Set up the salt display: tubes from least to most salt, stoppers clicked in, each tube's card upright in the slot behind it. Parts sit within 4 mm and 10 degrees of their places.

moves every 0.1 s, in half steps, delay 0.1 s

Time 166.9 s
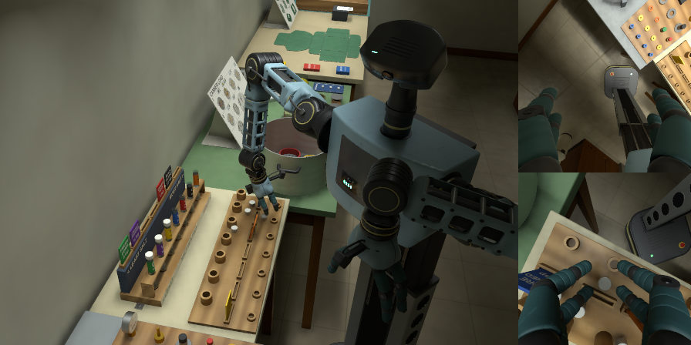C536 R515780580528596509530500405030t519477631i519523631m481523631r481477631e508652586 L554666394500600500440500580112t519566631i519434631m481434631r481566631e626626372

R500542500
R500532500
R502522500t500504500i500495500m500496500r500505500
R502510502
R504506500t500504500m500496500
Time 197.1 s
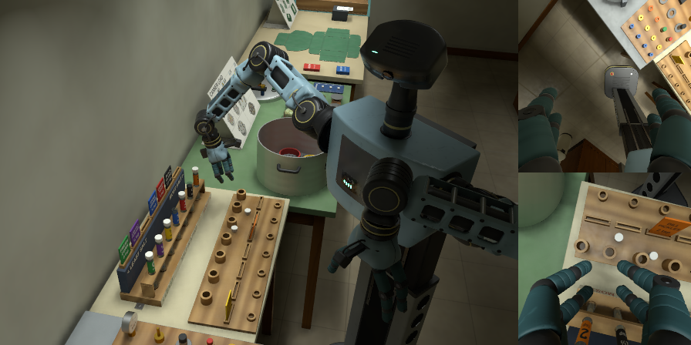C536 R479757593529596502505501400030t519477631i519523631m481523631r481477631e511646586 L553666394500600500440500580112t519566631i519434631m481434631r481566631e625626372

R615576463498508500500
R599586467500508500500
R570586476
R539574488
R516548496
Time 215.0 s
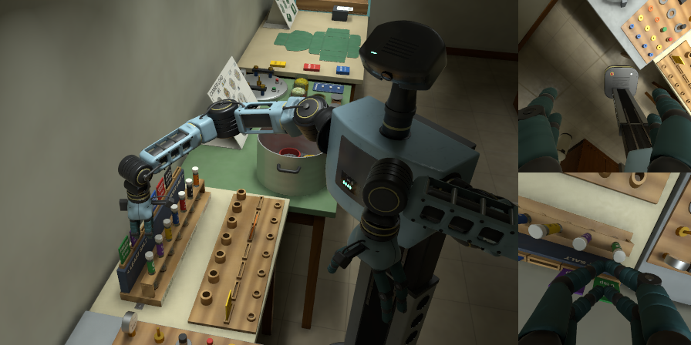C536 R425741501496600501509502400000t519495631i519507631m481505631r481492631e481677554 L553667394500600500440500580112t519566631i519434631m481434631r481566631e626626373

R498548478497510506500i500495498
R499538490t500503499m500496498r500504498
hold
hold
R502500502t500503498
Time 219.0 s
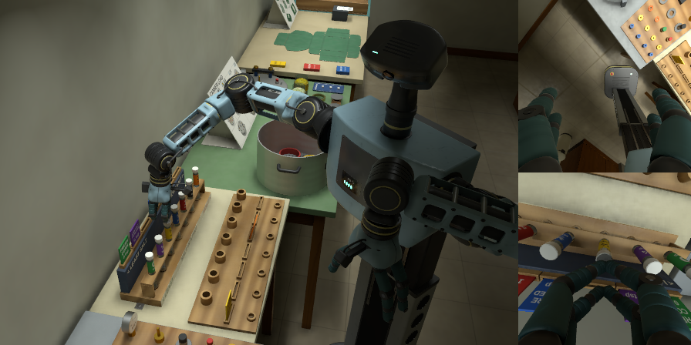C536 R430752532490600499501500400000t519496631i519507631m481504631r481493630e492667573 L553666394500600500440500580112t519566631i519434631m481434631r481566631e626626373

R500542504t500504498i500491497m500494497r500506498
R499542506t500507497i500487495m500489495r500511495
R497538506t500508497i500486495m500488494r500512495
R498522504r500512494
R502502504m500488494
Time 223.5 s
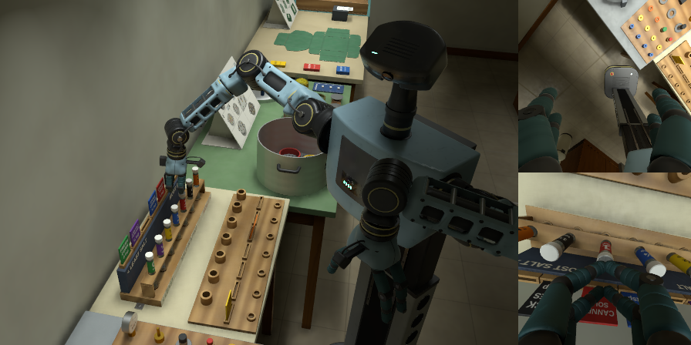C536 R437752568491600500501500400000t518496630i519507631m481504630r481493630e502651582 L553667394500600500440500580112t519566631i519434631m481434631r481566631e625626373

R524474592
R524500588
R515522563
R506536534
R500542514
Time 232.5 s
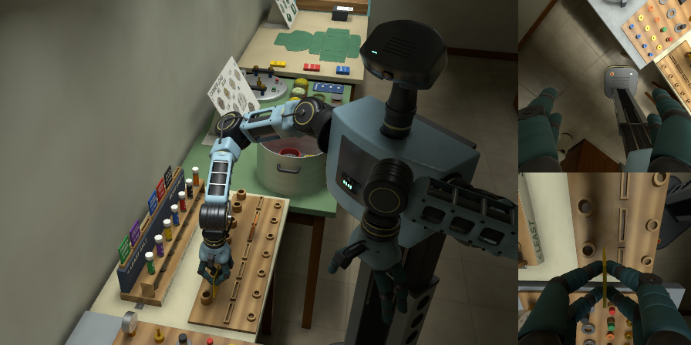C536 R476761484500600500599500484000t519494629i519506630m481506630r481493630e487688556 L554667393500600500440500580112t519566631i519434631m481434631r481566631e626626372

R408428578
R410428580500500500500
R410426580
R408426578
R408426578
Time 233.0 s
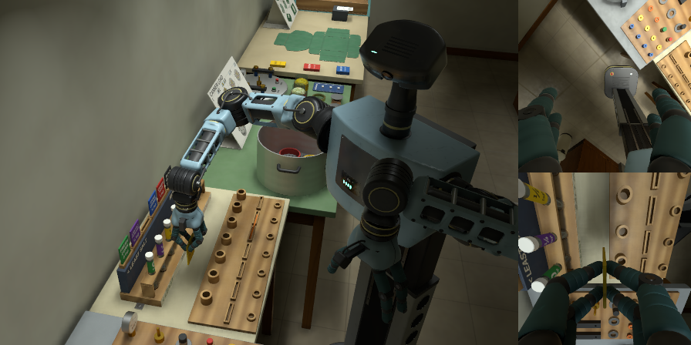C536 R456746501501600499599499483000t518494629i519506630m481506630r481493630e489674567 L553667393500600500440500580112t519566631i519434631m481434631r481566631e626626372

R410428578
R410428578
R410428578500500500500
R408430580
R408438580
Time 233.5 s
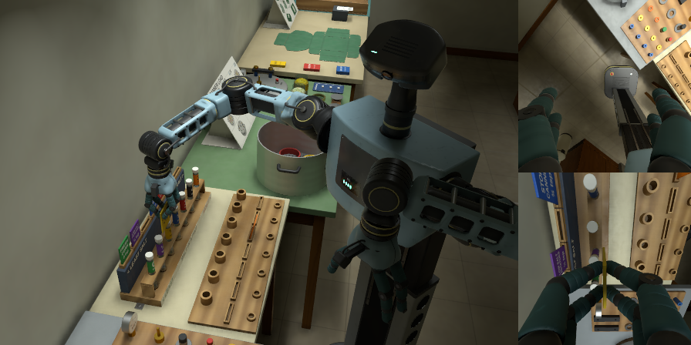C536 R436731518501600499599499483000t518494629i519506630m481506630r481493630e490666571 L553666394500600500440500580112t519566631i519434631m481434631r481566631e626626372

R408466580
R414504576
R434556557
R460596537
R482602518
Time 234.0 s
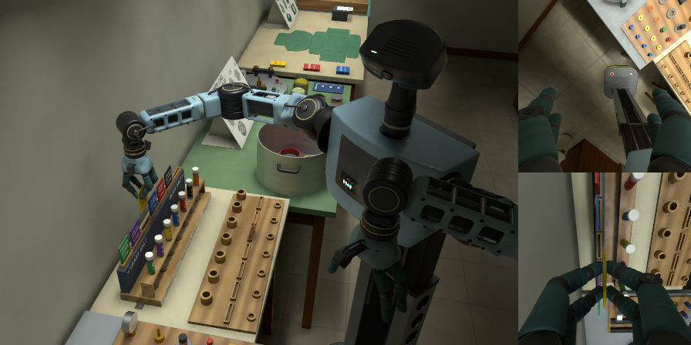C536 R418732533502600498599498483000t518494629i519506630m481506630r481493630e486671566 L553666394500600500440500580112t519566631i519434631m481434631r481566631e626626372

R497586508
R502554502502500502500
hold
hold
hold
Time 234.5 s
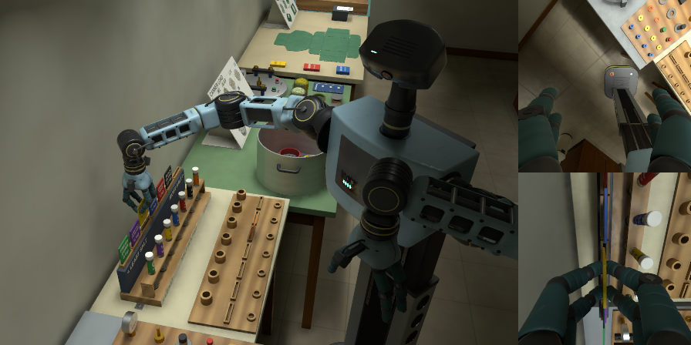C536 R417744534502600499599498483000t518494629i519506630m481506630r481493630e486674563 L553666394500600500440500580112t519566631i519434631m481434631r481566631e626626372

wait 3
R504498500
hold
hold
R506506501500502500500
R506512503500502498500
R506514503500502498500
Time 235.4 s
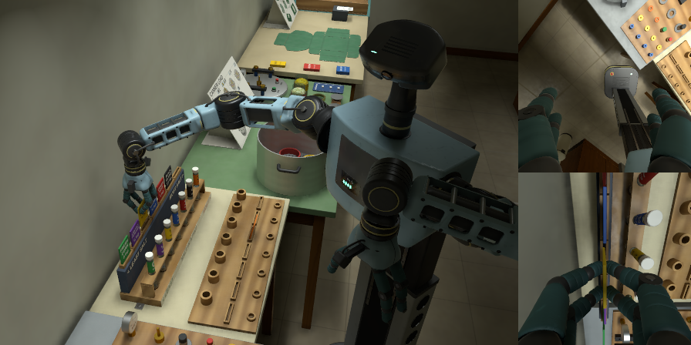C536 R417745535502600499598498482000t518494629i519506630m481506630r481493630e486675563 L553666394500600500440500580112t519566631i519434631m481434631r481566631e626626372

R504512502t501530478i500456455
R504510500
R504510500
R502512500
R502514500
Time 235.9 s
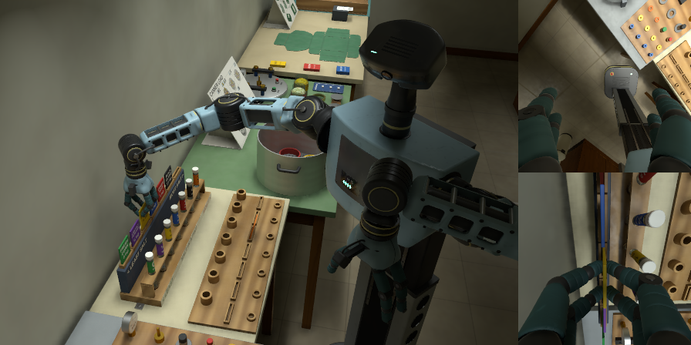C536 R417747535503600499598497482000t519494629i519506630m481506630r481493630e486676563 L553666394500600500440500580112t519566631i519434631m481434631r481566631e626626372

R502512500
hold
hold
hold
R500502500
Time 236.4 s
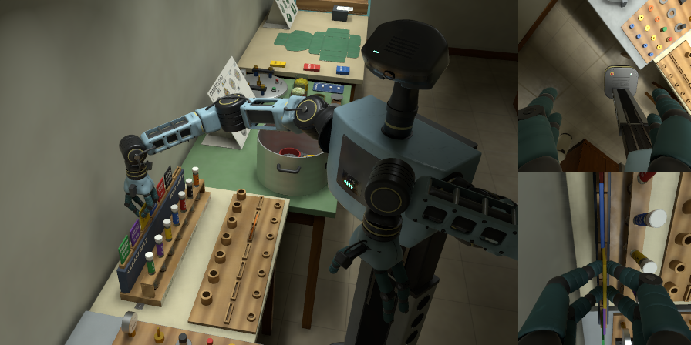C536 R417748535502600499598498482000t519494629i519506630m481506630r481493630e486676562 L554667393500600500440500580112t519566631i519434631m481434631r481566631e626626372

R502494500
R502490500
hold
R502496502
R504502502
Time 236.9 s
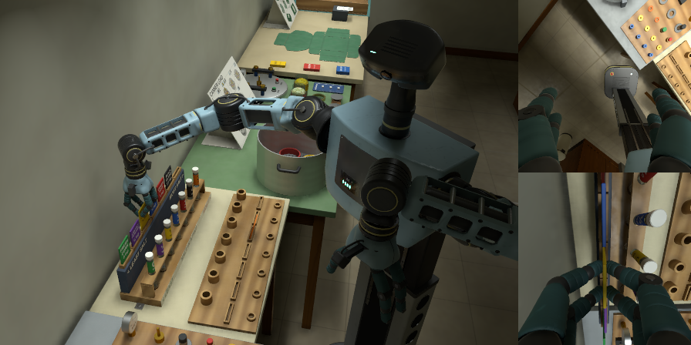C536 R417747535503600499598497482000t519494629i519506630m481506630r481493630e486676563 L553667394500600500440500580112t519566631i519434631m481434631r481566631e626626372

R504510500
R502512500
R502510500
hold
hold
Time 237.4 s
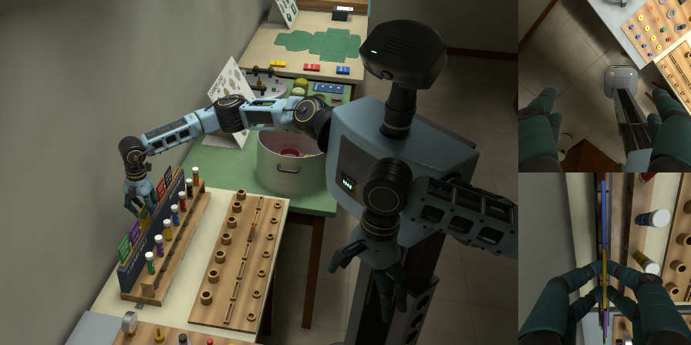C536 R417749535503600499598497482000t519494629i519506630m481506630r481493630e486677562 L553666394500600500440500580112t519566631i519434631m481434631r481566631e626626372

hold
R504506500t499528481i500458458m500457459r500543460
R504512500t499523486i500462467m500462468r500538469
R504512500t499518490i500468475m500468476r500532477
Rt500512494i500477485m500477486r500523486
Rt500504498i500492496m500492496r500508496
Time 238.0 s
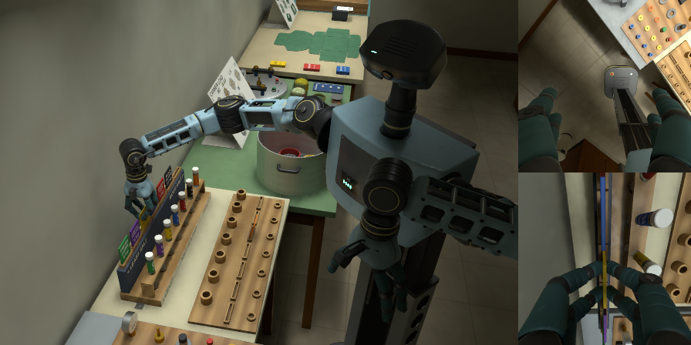C536 R417751535503600499598497482000t519493630i519506630m481506630r481493630e486677562 L553666394500600500440500580112t519566631i519434631m481434631r481566631e626626372

Rt500499500i500501500m500501500r500499500
Rt500498500i500503500m500502500r500498500
hold
hold
hold
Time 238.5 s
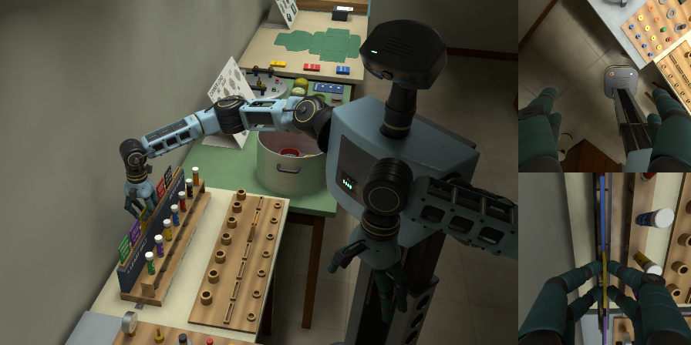C536 R417751535503600499598497482003t519490630i519510631m481509631r481490631e486677562 L553666394500600500440500580112t519566631i519434631m481434631r481566631e626626372

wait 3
Rt500494500i500506500m500507499r500494500
Rt500492500i500507500m500510499r500493500
Rt500494501i500507500m500508500r500493500
Rt500497501
R502492500t500493501i500508501m500507501r500492501
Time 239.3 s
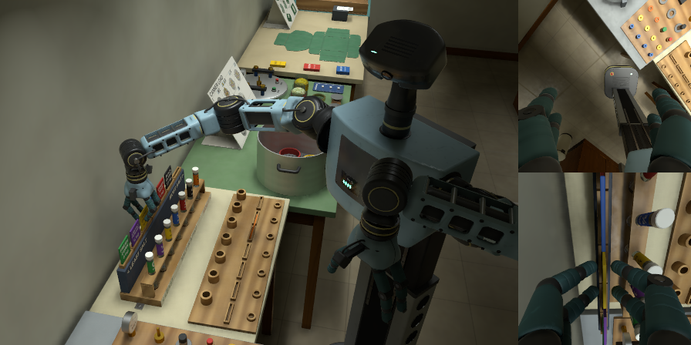C536 R417751535503600499598497482017t519483630i519516630m481517630r481484631e486677562 L553666394500600500440500580112t519566631i519434631m481434631r481566631e626626372

R504474500t500488501i500512501m500512501r500488501
R506450501t500489500
R527428507m500507500
R552420515
R585448525
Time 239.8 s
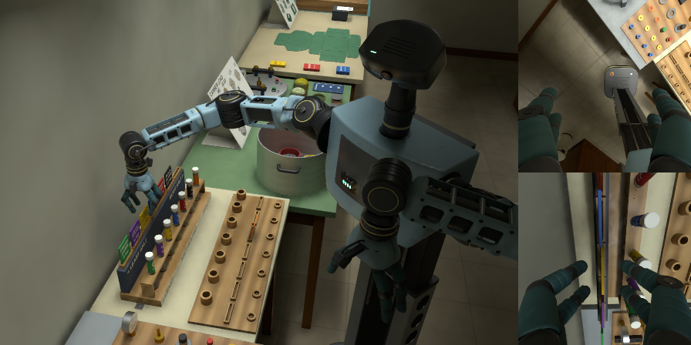C536 R419743535502600499598498482040t519471631i519528631m481528631r481472631e486674564 L553667394500600500440500580112t519566631i519434631m481434631r481566631e626626372

R614488534500498500500
R631520538
R639532539e560402552
R641536539
R641538539
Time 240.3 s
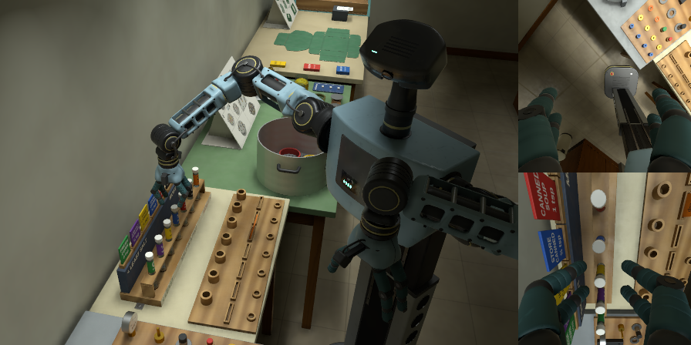C536 R445743543501600500599499483041t519471631i519528631m481529631r481472631e500651581 L554666394500600500440500580112t519566631i519434631m481434631r481566631e626626373

R641538539498500498500
R639538539
R639538539500500500500
R639538541
R639538539
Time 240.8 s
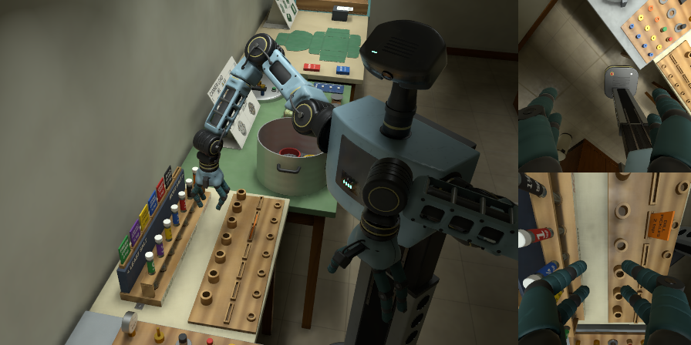C536 R471751550500600500599500483041t519471631i519528631m481529631r481472631e508639583 L554666394500600500440500580112t519566631i519434631m481434631r481566631e626626372

R635540538500500500500
R626552535e513502509
R614564530
R581570519
R545566511500498498500
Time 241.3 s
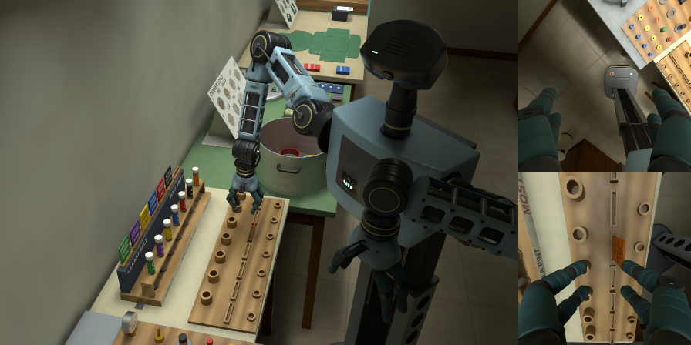C536 R498763558500600500598500483041t519471631i519528631m481529631r481472631e512638584 L554666393500600500440500580112t519566631i519434631m481434631r481566631e626626372

R519546504
hold
hold
hold
hold
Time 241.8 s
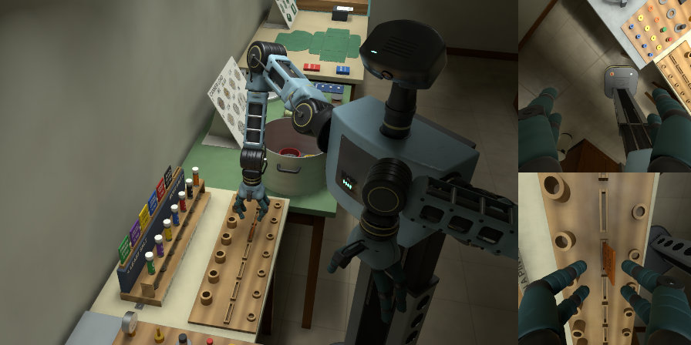C536 R500769559500600500599500483041t519471631i519528631m481529631r481472631e510643585 L553667394500600500440500580112t519566631i519434631m481434631r481566631e626626372

hold
R500518502
R500534504500500502500
R500548504
R500548502
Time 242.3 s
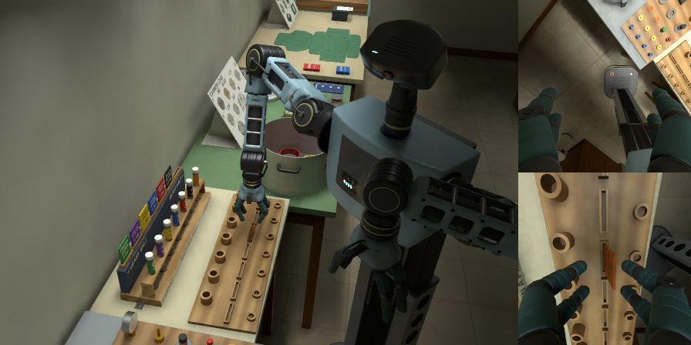C536 R500773559500600500599500483041t519471631i519528631m481529631r481472631e509645585 L554667394500600500440500580112t519566631i519434631m481434631r481566631e626626372

R502538500
R502526500
R502512500
hold
hold
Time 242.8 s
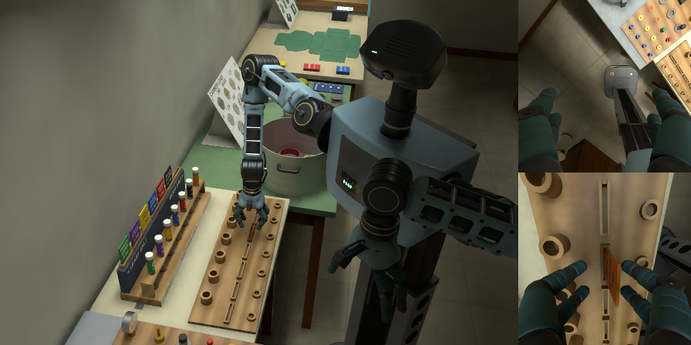C536 R500779559500600500599500483041t519471631i519528631m481529631r481472631e505652584 L553667394500600500440500580112t519566631i519434631m481434631r481566631e626626372

Rt500505500i500494500m500495500r500506500
hold
Rt500505500m500495500r500506500
Rt500505500i500494500m500495500r500506500
Rt500505500i500494500m500495500r500506500
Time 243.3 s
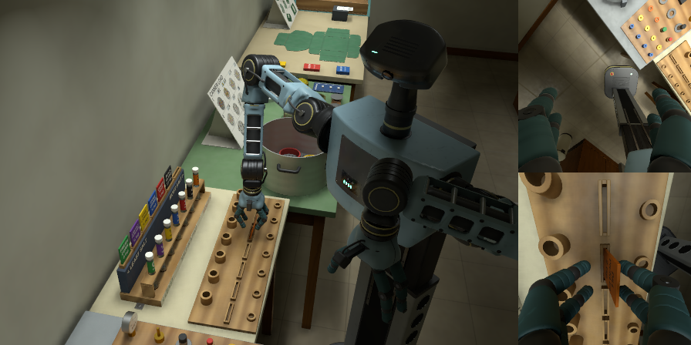C536 R500779559500600500599500483029t519477631i519522631m481524631r481478631e505652584 L553667394500600500440500580112t519566631i519434631m481434631r481566631e626626372

Rt500505500i500494500m500495500r500506500
Rt500505500i500494500m500495500r500506500
Rt500504500i500494500m500495500r500506500
Rt500504500i500494500m500495500r500506500
Rt500504500i500494500m500495500r500506500
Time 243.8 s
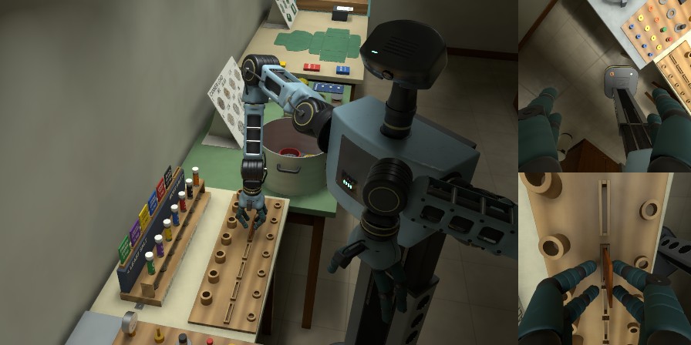C536 R500779559500600500599500483013t519484631i519514631m481517631r481487632e505652584 L553667394500600500440500580112t519566631i519434631m481434631r481566631e626626372

Rt500504500i500494500m500495500r500506500
Rt500504500i500494499m500495500r500506499
Rt500505500i500494499m500495500r500506499
Rt500505500i500498500m500495500r500502500
Rt500505500i500499500m500495500r500501500
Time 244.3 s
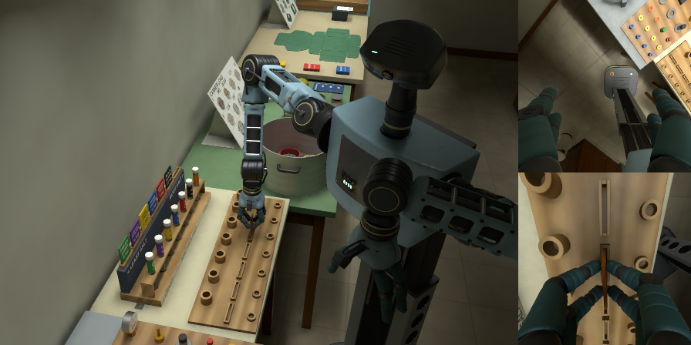C536 R500779559500600500599500483002t519490631i519508631m481510631r481492631e505652584 L553667394500600500440500580112t519566631i519434631m481434631r481566631e626626372

Rt500501500i500497499m500498499r500503499
Rt500513493i500476487m500478488r500524487
Rt500526482i500460468m500462470r500540468
Rt500533474i500454452m500454455r500546452
Rr500545453
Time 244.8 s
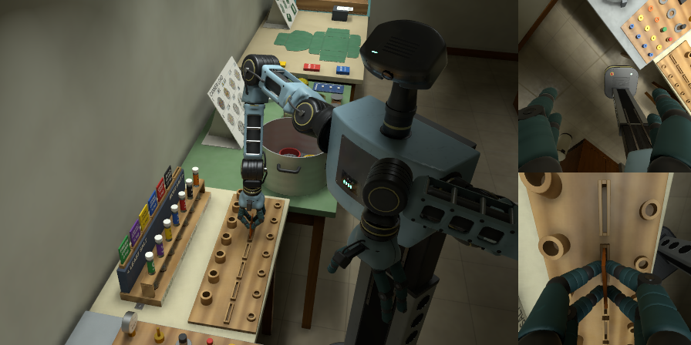C536 R500779559500600500599500483000t519493630i519506631m481508630r481495631e505652584 L553667394500600500440500580112t519566631i519434631m481434631r481566631e626626372

R502496500t500531476i500455453
R502480500i500455454m500456456
R500456502
R495424507
R485400512
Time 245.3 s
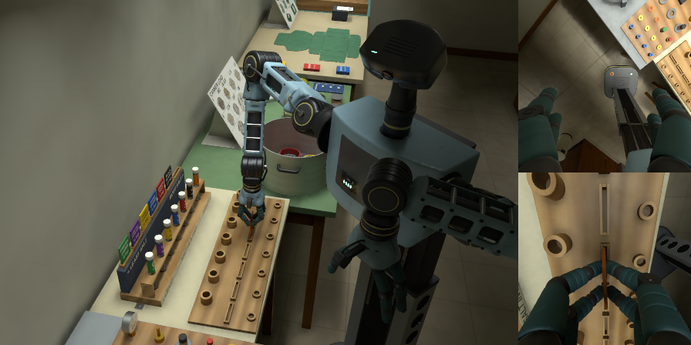C536 R500773559500600500599500483000t519493629i519506631m481508630r481495631e508647585 L553667394500600500440500580112t519566631i519434631m481434631r481566631e626626372

R467390526
R446392540
R421410553e503408457
R404428561e509444475
R393442568e522484502
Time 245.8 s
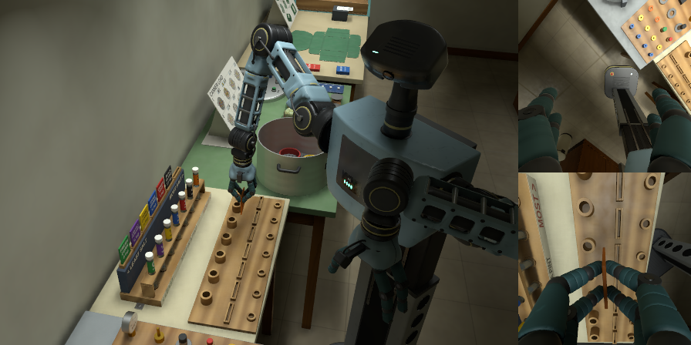C536 R488753568500600501599500483000t519493629i519506631m481508630r481495631e512627580 L554667393500600500440500580112t519566631i519434631m481434631r481566631e626626373

R391448570498500500500
R393452572
R395454572
R393456570
R391456570500500500500
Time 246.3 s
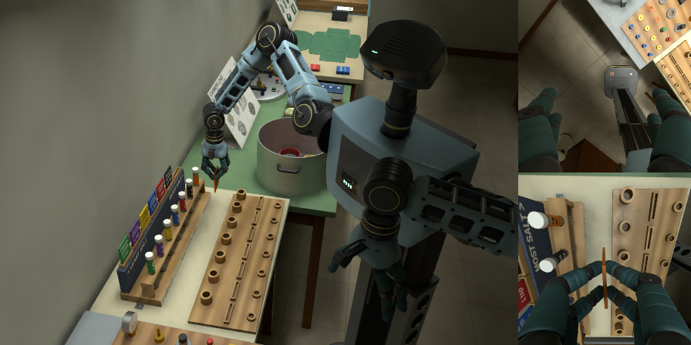C536 R467744582501600500599499483000t519493629i519506631m481508630r481495631e516629583 L554666394500600500440500580112t519566631i519434631m481434631r481566631e626626372

R391456570
R393456572
R393458572t500530477i500455453
R395468572
R406504564
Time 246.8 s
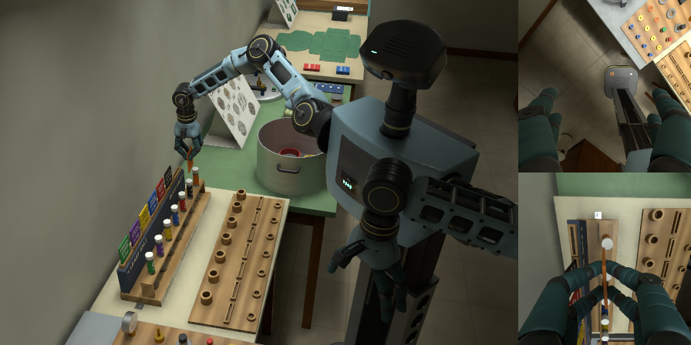C536 R441734598501600499599498483000t519493629i519506631m481508630r481495631e507643583 L553666394500600500440500580112t519566631i519434631m481434631r481566631e626626372

R423544555502502500500
R452570535
R478570518
R497548506
R504524504
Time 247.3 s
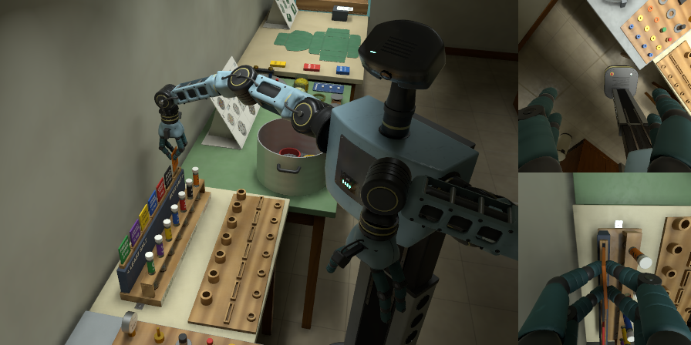C536 R430744605502600498598498483000t519493629i519506631m481508630r481495631e496661578 L553666394500600500440500580112t519566631i519434631m481434631r481566631e626626372

hold
hold
hold
hold
hold
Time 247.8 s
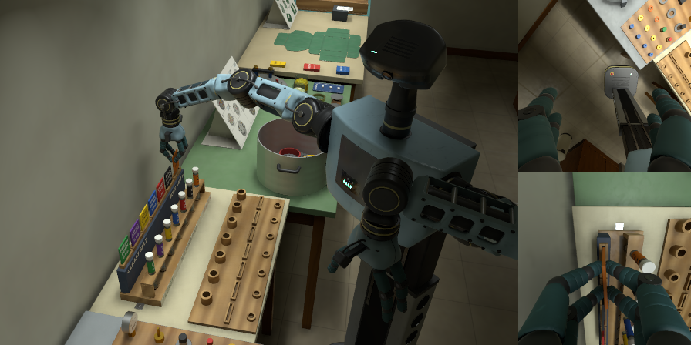C536 R431746606502600500598498483000t519493629i519506631m481508630r481495631e495664577 L553666394500600500440500580112t519566631i519434631m481434631r481566631e626626372

R502500498500506502500
R502502498498512502500
R502504498
R502508500
R502512500
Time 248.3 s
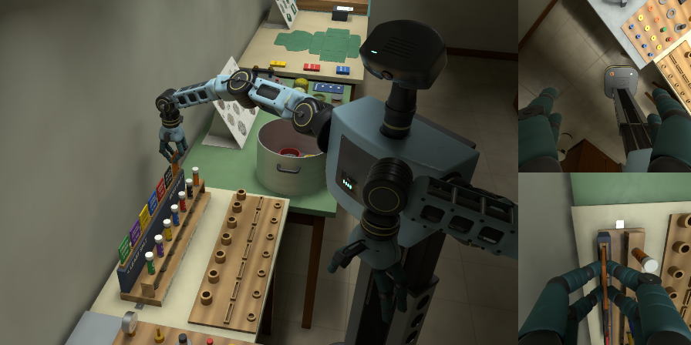C536 R430747606501600499597499478000t519493629i519506631m481508630r481495631e495664577 L553666394500600500440500580112t519566631i519434631m481434631r481566631e626626372

R502516500
hold
R504510500
R502510500500500500500t500530478
hold
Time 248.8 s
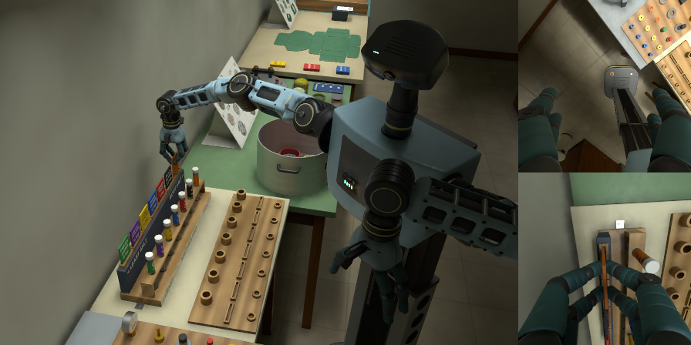C536 R431748606500600499597500477000t519493629i519506631m481508630r481495631e494666576 L554667393500600500440500580112t519566631i519434631m481434631r481566631e626626372

hold
hold
R502502500
R502494500
R502492500
R504490500
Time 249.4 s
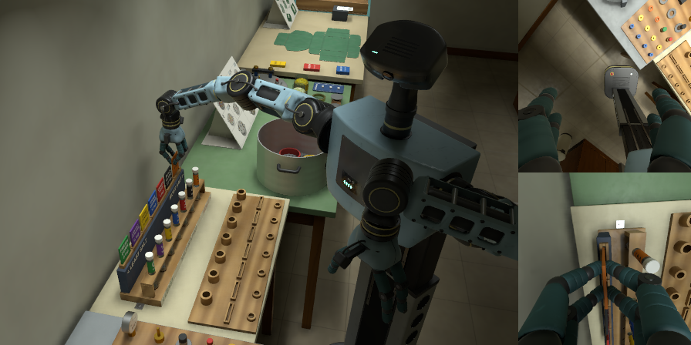C536 R430748606501600499597499477000t519493629i519506631m481508630r481495631e495665576 L553667394500600500440500580112t519566631i519434631m481434631r481566631e626626372

R506496499
R506502499
R506510499
R504512500
R502510500
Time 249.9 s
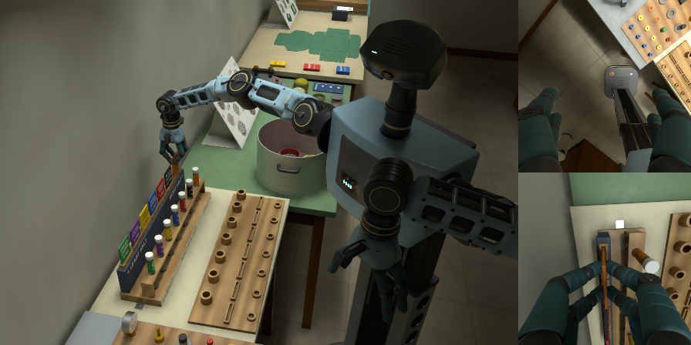C536 R431749606501600499597499477000t519493629i519506631m481508630r481495631e495665576 L554666394500600500440500580112t519566631i519434631m481434631r481566631e626626372

hold
hold
hold
Rt500529479m500456455
hold
